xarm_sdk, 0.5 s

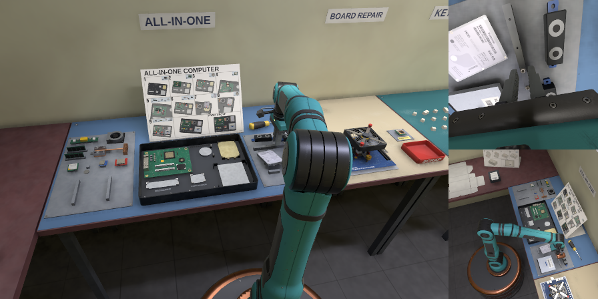R 623 -99 38, 0 0 -100, 99 14 0, 18. Camera -293 213 786, 75 -8 -65, -7 -100 3
arm.set_servo_cartesian([622.8, -99.3, 37.7, -179.7, -0.1, 97.9])
arm.set_gripper_position(140)

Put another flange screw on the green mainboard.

arm.set_servo_cartesian([622.6, -98.8, 27.8, -179.7, 0.0, 97.9])
